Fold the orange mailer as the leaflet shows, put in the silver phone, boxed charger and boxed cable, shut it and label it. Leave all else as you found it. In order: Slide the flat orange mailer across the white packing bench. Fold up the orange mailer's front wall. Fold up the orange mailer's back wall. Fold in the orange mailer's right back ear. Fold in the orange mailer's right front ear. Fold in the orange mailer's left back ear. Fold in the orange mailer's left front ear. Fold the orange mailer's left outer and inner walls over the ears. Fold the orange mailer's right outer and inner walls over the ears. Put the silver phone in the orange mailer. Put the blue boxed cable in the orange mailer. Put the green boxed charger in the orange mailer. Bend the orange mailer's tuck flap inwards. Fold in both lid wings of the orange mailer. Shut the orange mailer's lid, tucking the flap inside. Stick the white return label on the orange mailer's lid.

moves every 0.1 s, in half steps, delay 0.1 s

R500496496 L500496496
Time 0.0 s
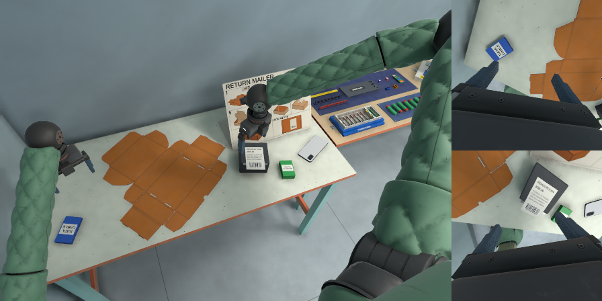C552 R535701414500600500573500569110e639575389 L387704370500600500573500569110e398697253

R502492496 L500492496
R502482496e483488508 L499482497e504480511
R502468496e483472510 L501468498e504464511
R502452496e483460510 L502454496e504454511
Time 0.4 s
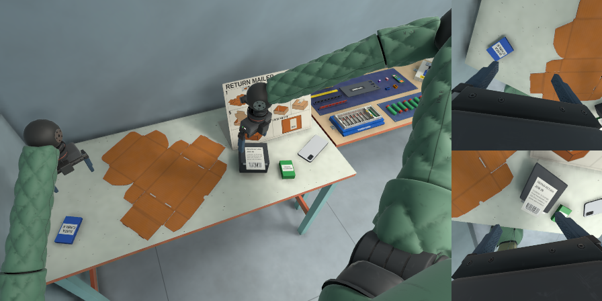C552 R535699414500600500573500569110e639574389 L387702370500600500573500569110e398695253

R502444496e486458507 L502446496e503450512
R501444498e486458507 L499444497e502450514
R501452498e483462508 L499452497e503454512
R499456497e483462510 L499458497e504456511
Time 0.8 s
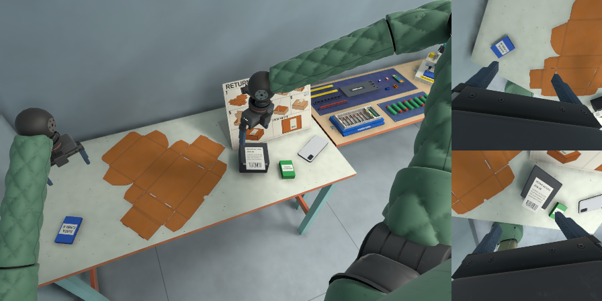C552 R536689414500600500573500569110e639565389 L387691370500600500573500569110e397686253

R499456497e483462510 L501458498e504456511
R502458496e483464510 L502460496e504456511
R502458496e483462510 L502458496e504456511
R502458496e482462512 L500458496e504456511
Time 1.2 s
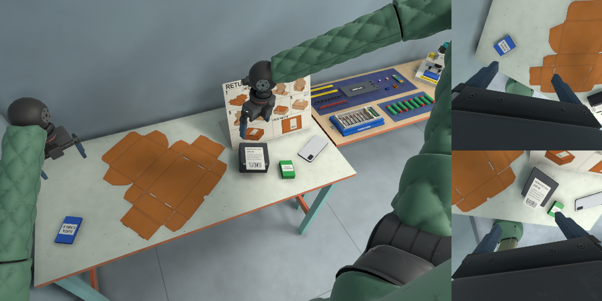C552 R536679414500600500573500569110e639554389 L387682370500600500573500569110e397675253

R500456496e483460510 L500456496e504454511
R500460496e480462511 L499462497e504456511
R502472496e476470514 L499474497e505464509
R501486498 Le505480509
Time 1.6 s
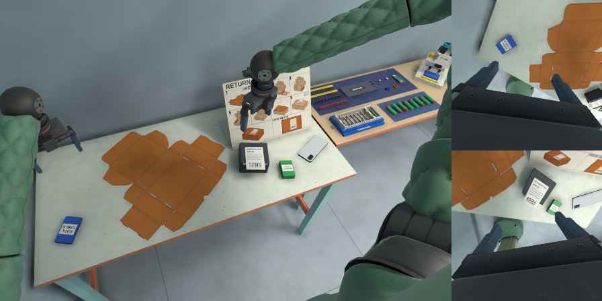C552 R535672413500600500573500569110e639547389 L387675370500600500573500569110e397669253

hold
hold
hold
L502494496
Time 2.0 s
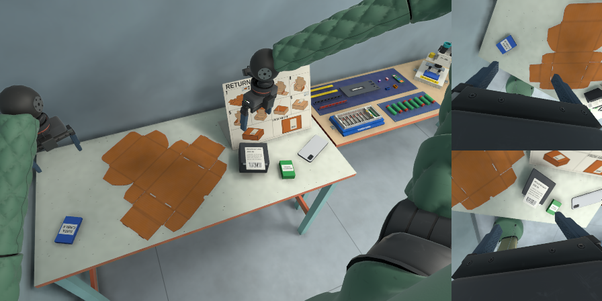C552 R535672414500600500573500569110e638545389 L387675370500600500573500569110e398667253

B500499500
B500494497
B500486492
B499476487
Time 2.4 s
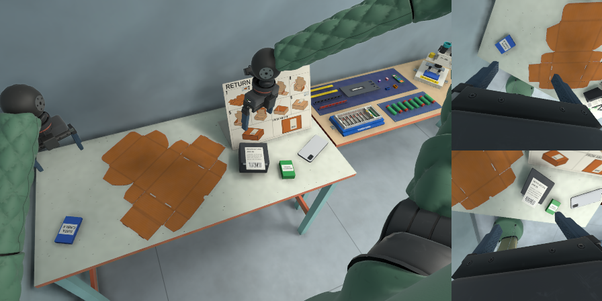C552 R537671414500600500573500568110e640545390 L389675372500600500573500568110e398667254

B498467483
B498462480
B498457477
B498455475
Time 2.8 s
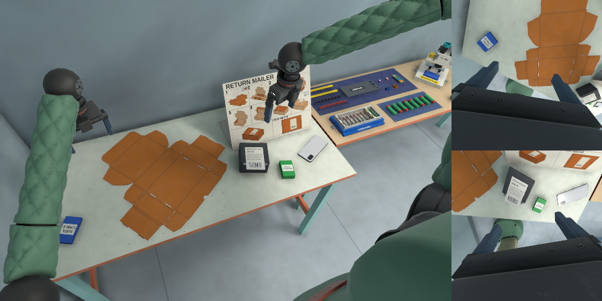C552 R560672425500600500577500564110e659546393 L409675390500600500577500564110e410667270

B498455475
B498458477
B499464480
B499471484
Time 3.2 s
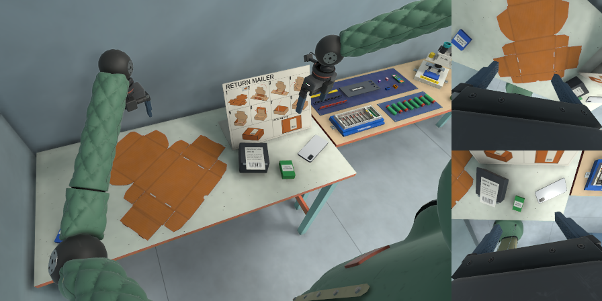C552 R588672436500600500581501559110e684545398 L436675412500600499581501559110e428667292

B499479488
B500489494
hold
hold
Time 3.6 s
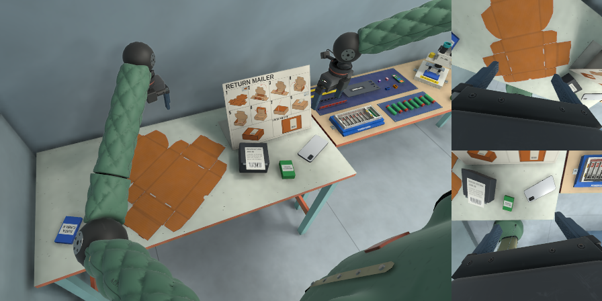C552 R600672440500600500583501556110e697544399 L446674420500600500583501556110e437667302

hold
hold
hold
hold
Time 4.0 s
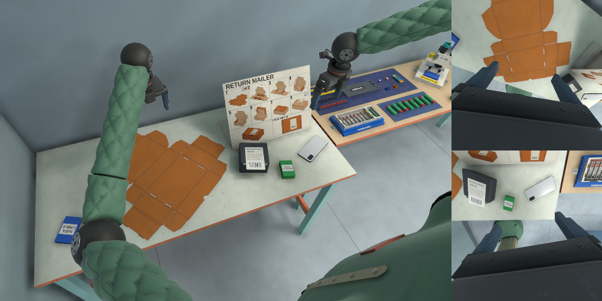C552 R599671439500600500583500556110e697545399 L446675420500600500583500556110e438667302

hold
hold
hold
hold
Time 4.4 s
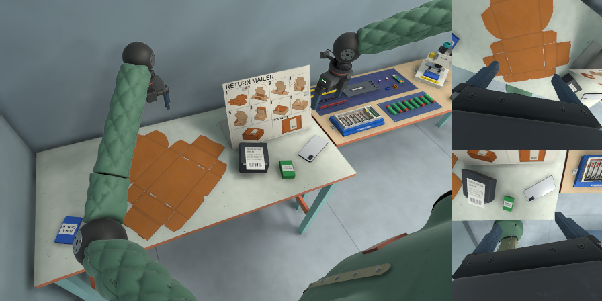C552 R599671440500600500583500556110e697545399 L446675420500600500583500556110e438667302

hold
R507498498
R513498499
R516498500502500501500
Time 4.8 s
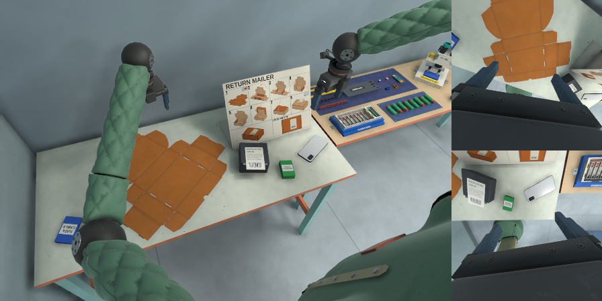C552 R600672440500600500583500556110e698545399 L446675420500600500583500556110e438667302

R520498501
R527498501504500499500
R531502502e519522497
R535504501504500499500
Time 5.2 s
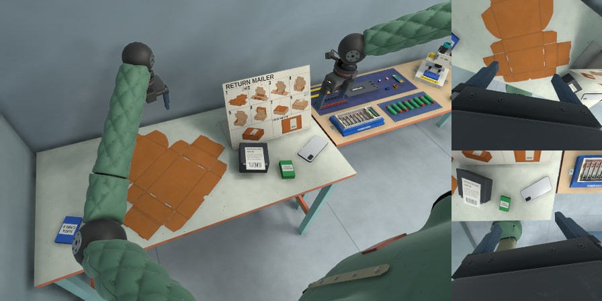C552 R605672441500600502583499556110e702547397 L446675420500600500583500556110e438667302

R541506503504500499500
R543508501504500499500e530530489
R544512497504500499500e532538488
R543516495506498500500e532544488
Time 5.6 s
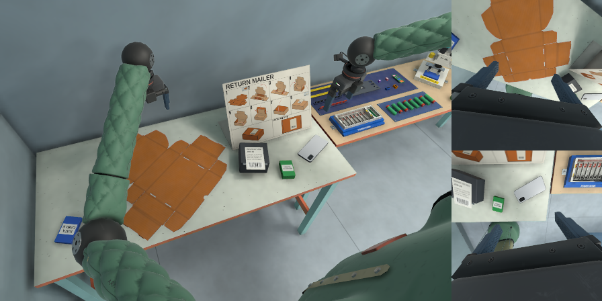C552 R613675442500600504583498556110e711554392 L446675420500600500583500556110e438667302

R541518494e530542487
R538522491504498501500e530550487
R534526488506496502500e531554486
R528528487506496502500e528558487
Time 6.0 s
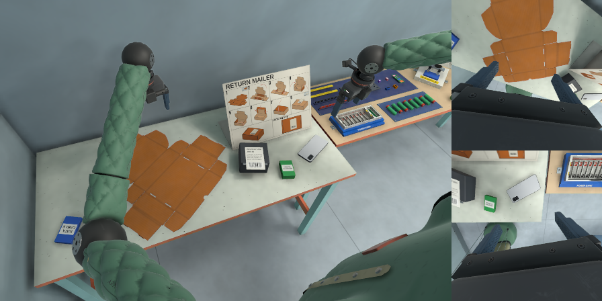C552 R622680441499600508582496558110e721564386 L446675420500600500583500556110e438667302

R523534483504494501500e528570487
R513536481504494501500e531588486
R504540478506492502500e531608486
R494542478506492502500e526626486
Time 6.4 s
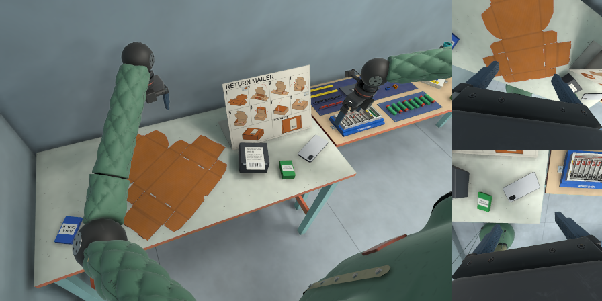C552 R625689438497599511579496561110e728575382 L446675420500600500583500556110e438667302

R483544477505490503500e523638485
R469544475505488505500e515650483
R461538477507488506500e508646486
R449540474507488504500e496648493
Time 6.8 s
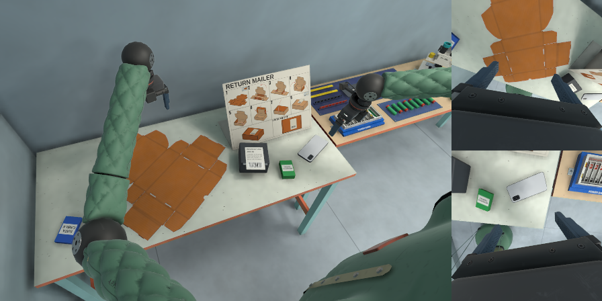C552 R620699434493599514574495567110e732593380 L446675420500600500583500556110e438666302

R442532476507486504500e486630498
R430530475507484506500e474626503
R426528474509484506500e467614508
R422520475509486505500e461606512
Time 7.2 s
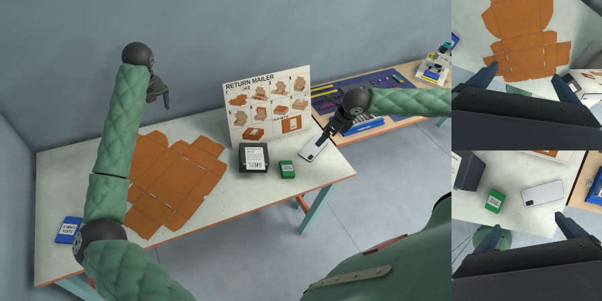C552 R607707429488598518567495574110e730618379 L446675420500600500583500556110e438667303

R416516473509484505500e455602515
R416510475511484507500e450590516
R414506475511484507500e447580519
R414500475511484505500e442576522
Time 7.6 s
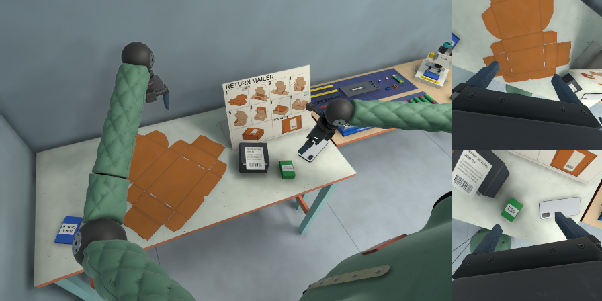C552 R589711424481596523558492581110e722637382 L446675420500600500583500556110e438667303

R416494475511484505500e440568521
R418492474509486505500e442562522
R422490475509486505500e442554522
R428488476511486505500e442548522
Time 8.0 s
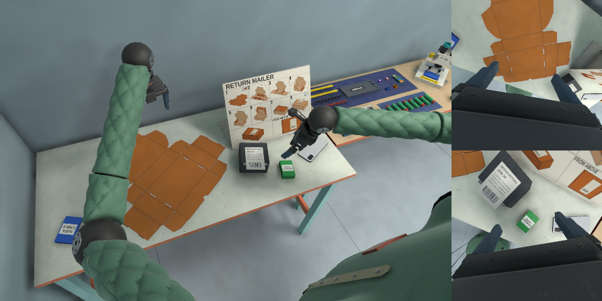C552 R571710419476593528549487586110e711650386 L446675420500600500583500556110e438667303

R435486478509488505500e449538519
R439484480509490505500e449536519
R447484482507490504500e454528517
R453486481507492504500e459526514
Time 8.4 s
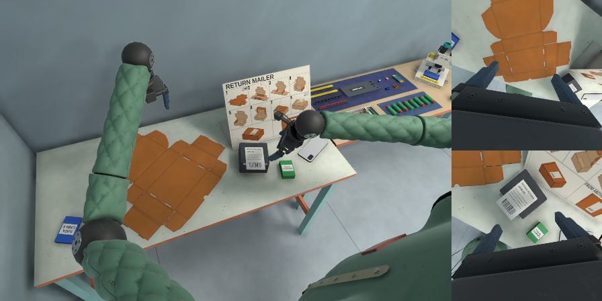C552 R557708416470590532542482589110e701658390 L446675420500600500583500556110e438667303

R461486483506494502500e463520515
R471490486506494502500
R480490490
R489492493502498501500
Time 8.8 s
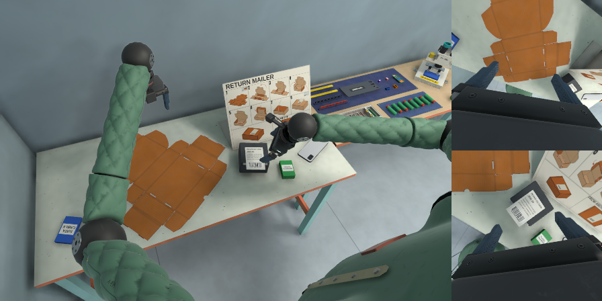C552 R550706413467588534537479590110e694662392 L446675420500600500583500556110e438667303

R495496497
R497498497
hold
hold
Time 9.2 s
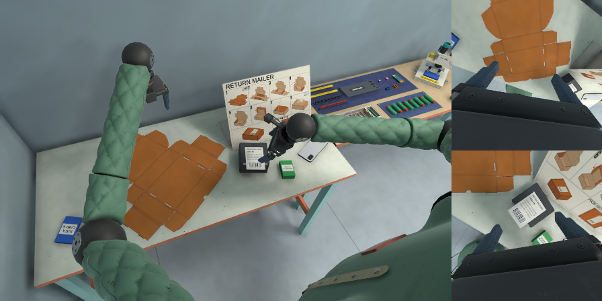C552 R549705413467588534537479591110e693663393 L446675420500600500583500556110e438667303

hold
hold
R501496496
R502494494
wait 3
R490504485506498500460 L505508503502500501460e496486507
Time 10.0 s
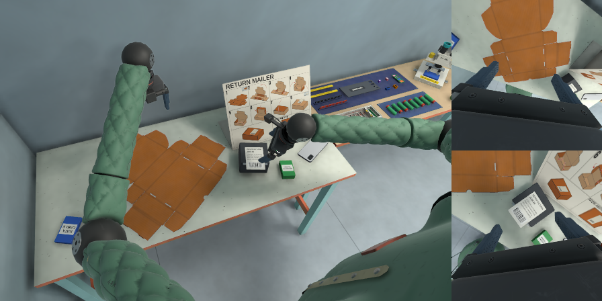C552 R549705412467588534537479591110e693662393 L446675420500600500583500556110e438667303

R476514467515494500460 L510524511502500501460e488478507
R459526443526492497460 L513542522504498499460e485472508
R448534430535490495460 L519554530504498499460e488470513
R441540420536488495460 L522560533504498499460e497476518
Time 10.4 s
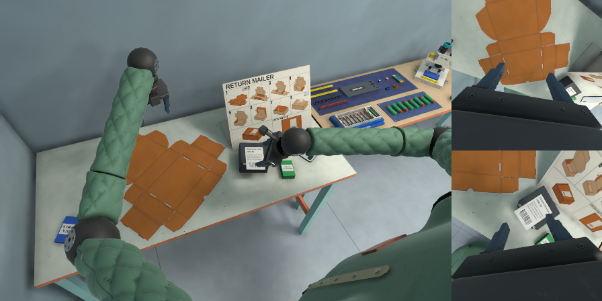C552 R541711402466582547531463587058e684673390 L449683425500600502582499557069e434662302

R444540423536488495500 L520560532506498500460e515496521
R444538423536488495500 L522560533506498500460e531512525
R444538423536488495500 L525560531506498500471e536518526
R441540420538488496500 L524562533506498500500
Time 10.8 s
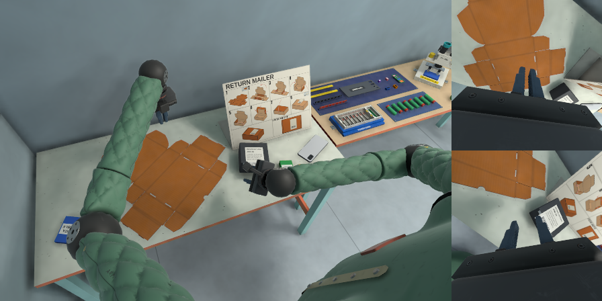C552 R530719388464570562523442578036e673685385 L453696431500600504581498558000e436662304

R442538422538490498500e424558467 L520560532506498500500
R441540420536488495500e421554469 L522564533506498500500
R440540422536488495500e423548469 L522562533506498500500
R442542422538488496500e424544467 L522560535506500500500
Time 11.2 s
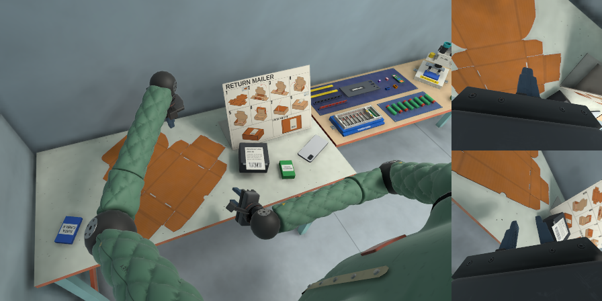C552 R516729369460550577514420559036e653701376 L458712440500600509580495559000e445668309

R442542424536488495500e424540467 L522558533506500500500e553520533
R440544422536488495500e422538467 L524562533506498500500
R441540426536488497500e422532467 L523562531
R442542424536488495500e420528466 L520560532506498500500
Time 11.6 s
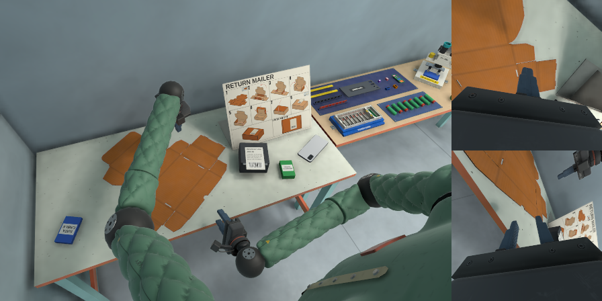C552 R505737355455531584508408538036e641708370 L463724447501599512580492560000e452671313

R441544426536488495500e420526466 L522560533506498500500
R441544426536488495500e419522464 L522560533506498500500
R443544429535488495500e421518464 L522558533
R453534442528490495500 L517546523504498501500
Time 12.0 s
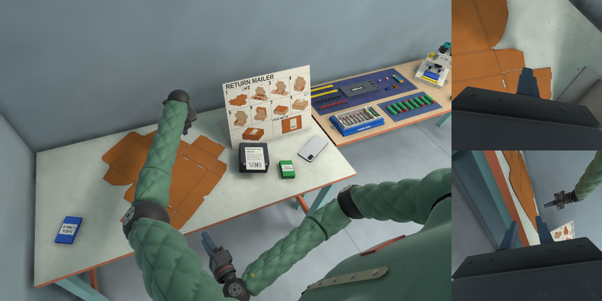C552 R492747340448509585502401512036e625714361 L467738455501599515579490560000e461673319

R469522461519492497500 L512528516504498501500
R485510477 L507512506
hold
R501498498500500500500 L501496496
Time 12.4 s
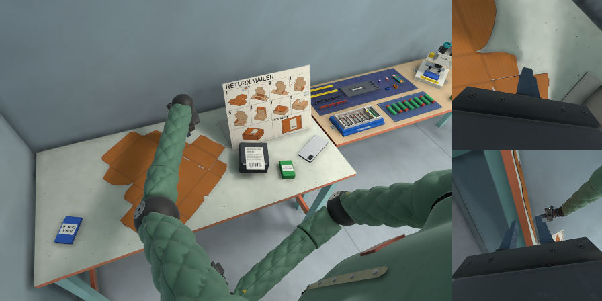C552 R486752333445500583500400500036e615716356 L469744458500599517579489561000e467673323

hold
L501498498
hold
R500498500
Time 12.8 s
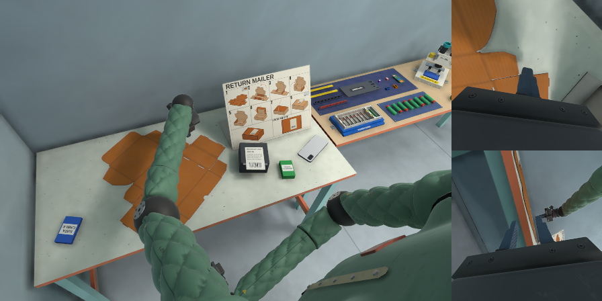C552 R486752333445500583500400500036e615716356 L469744458500599517579489561000e467673323

hold
R500498500
hold
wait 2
L502518499
